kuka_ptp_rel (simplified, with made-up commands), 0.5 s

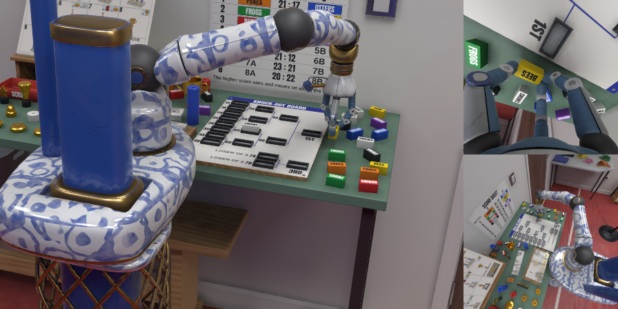R joints -105 -71 -115 73 -64 73 -9, 482 -394 50, 1 0 -100, 100 -3 1, 31, tips 0 -48 147, 8 7 146, -9 7 146. Torso joints 583. Base. Camera -1269 -551 764, 88 22 -43, 26 -96 4

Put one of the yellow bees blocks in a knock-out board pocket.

PTP_REL {A1 -2.13, A2 3.03, A3 6.54, A4 16.74, A5 -3.85, A6 -0.52, A7 -22.43}
GRIP(15.5)
